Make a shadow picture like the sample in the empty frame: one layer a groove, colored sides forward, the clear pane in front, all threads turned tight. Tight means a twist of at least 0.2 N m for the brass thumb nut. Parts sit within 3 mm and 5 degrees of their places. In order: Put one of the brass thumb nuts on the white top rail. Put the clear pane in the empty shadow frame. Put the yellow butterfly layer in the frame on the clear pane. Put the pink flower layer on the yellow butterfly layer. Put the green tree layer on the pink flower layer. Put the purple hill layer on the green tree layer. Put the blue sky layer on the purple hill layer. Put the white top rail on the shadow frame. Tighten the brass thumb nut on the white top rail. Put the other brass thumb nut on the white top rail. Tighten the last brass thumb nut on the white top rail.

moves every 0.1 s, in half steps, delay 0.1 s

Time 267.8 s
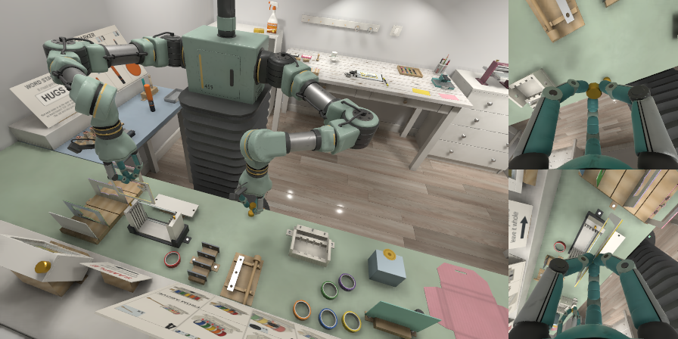C543 R425627370500600497528503596000t500493646i505504646m495504645e380567424 L511650369500600499402500518020t500519646i514491646m485490646e578587391

R550534492
R521536498
R506532501
R499532502
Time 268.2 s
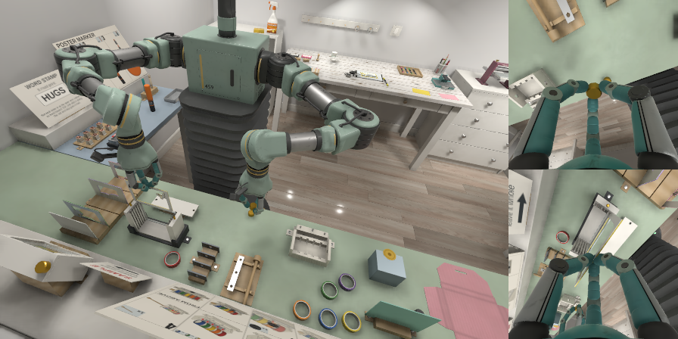C543 R434632368500600496528503596000t500493646i505504646m495504645e385571421 L511650369500600499402500518020t500519646i514491647m485490646e578587391

R498536504
R498550504
R500562504
R498570504
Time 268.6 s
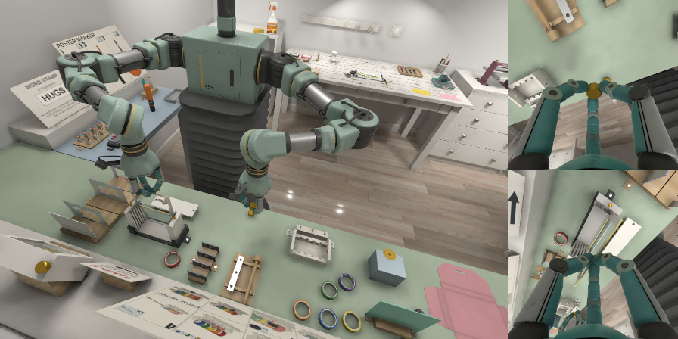C543 R434639368500600496528504596000t500493646i505504646m495504645e385576421 L511650369500600499402500518020t500519646i514491647m485490646e578587391

R498572504
R498566504
R498554504
R498538504
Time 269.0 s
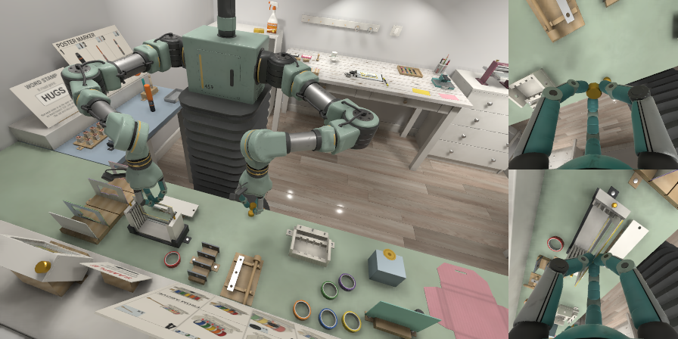C543 R434650368500600496528503596000t500493646i505504646m495504645e385583421 L511650369500600499402500518020t500519646i514491647m485490646e578587391

R499522502
hold
hold
hold
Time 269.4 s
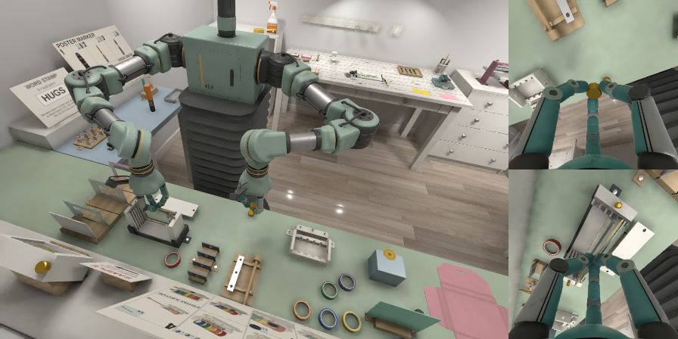C543 R434654368500600496528504596000t500493646i505505646m495505645e385585421 L511650369500600499402500518020t500519646i514491647m485490646e578587391

hold
Rt500514492i484490488m515490489
Rt500499500i499500500m501500500
Rt500498500i501501500m499501500
Rt500497500i502501500m498501500 Lt501491496i492507495
Rt500497499i503501499m497501499
Rt500492500i507503500m493503500
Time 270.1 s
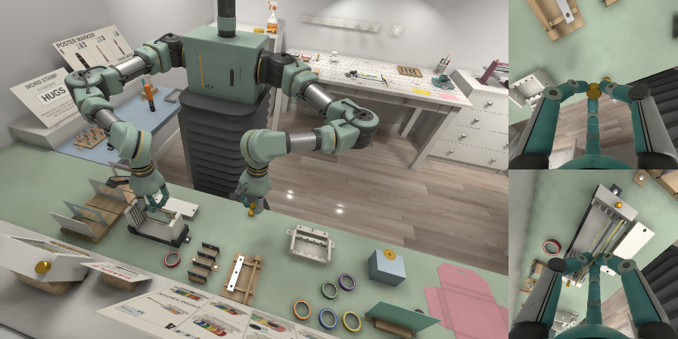C543 R434655368500600496528504596004t500490647i507507647m493507646e385585421 L511650369500600499402500518020t500519646i514491646m485490646e578587391

Rt500490500i512505500m488505501
Ri512504500m488504501
Ri507502500m494502501
Ri502500500
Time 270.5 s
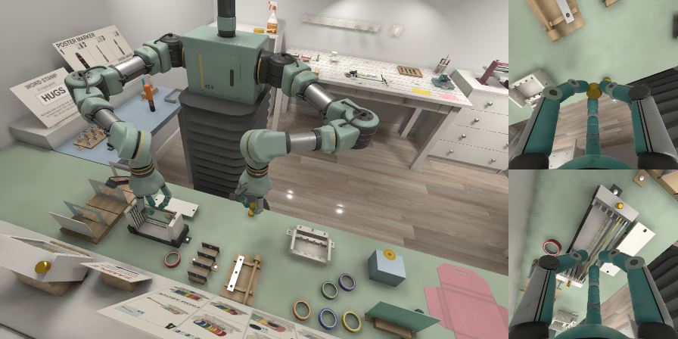C543 R434655367500600496528504596025t500480646i518511646m482511646e385585421 L511650369500600500402500518020t500519646i514492646m485490646e578587391

R497486505
R497466505
R483452523 Lt501491496i491505496m510508494
R459452550
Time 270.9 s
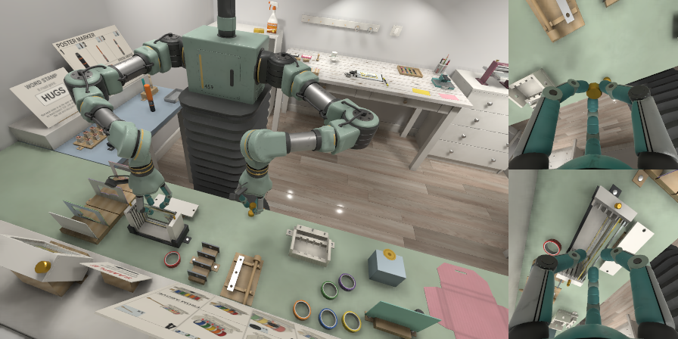C543 R433652368500600496528504596026t500479646i519511646m482511647e384583421 L511650369500600500402500518020t500519646i514492646m485490646e578587391

R433464579503500499500
R414478599
R406490608
R404496612
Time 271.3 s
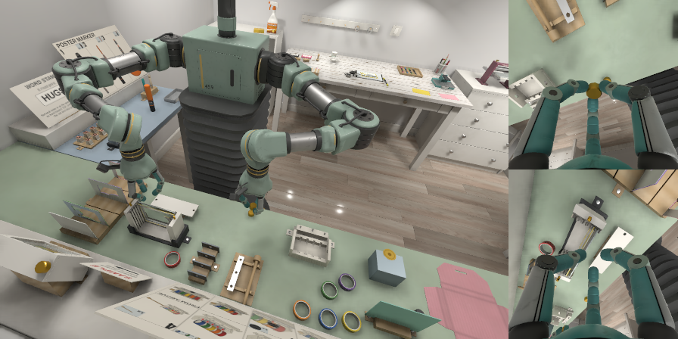C543 R423647379501600497528503596026t500479646i518510646m482511647e369580431 L511650369500600500402500518020t500519646i514491646m485490645e578587391

R406498613504500500500
R407498611
R407498611
R406498613504500502500
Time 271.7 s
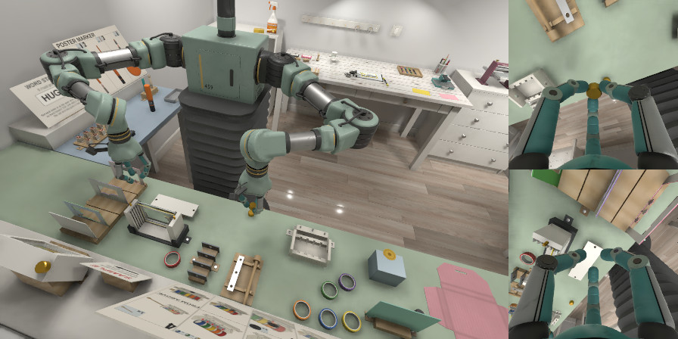C543 R408647397501600498528502596026t500479646i518510646m482511647e354579448 L511650369500600499402500518020t500519646i514491646m485490645e578587391

R408504609
R413514603504500502500
R431526583
R457536555
